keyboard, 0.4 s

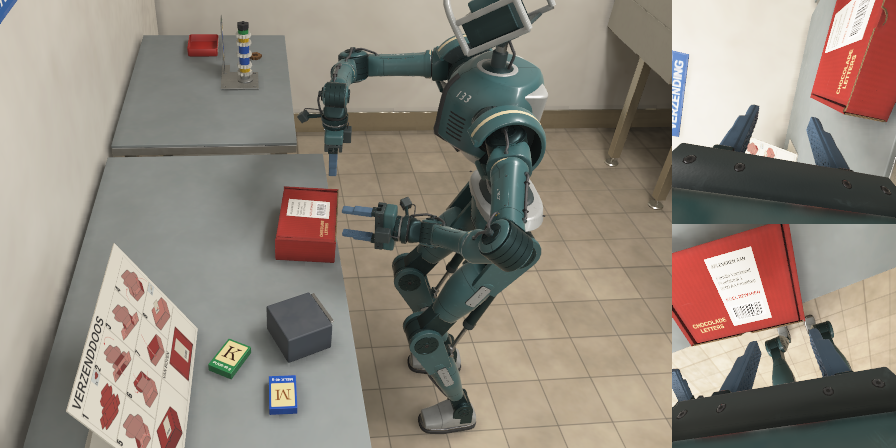R 37 1005 1562, 1 100 1, 3 -1 100, 60. L 74 1029 1341, -97 6 24, 6 100 -1, 60. Base. Camera 1985, 3 61 79, 100 -4 0

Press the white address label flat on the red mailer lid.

esc
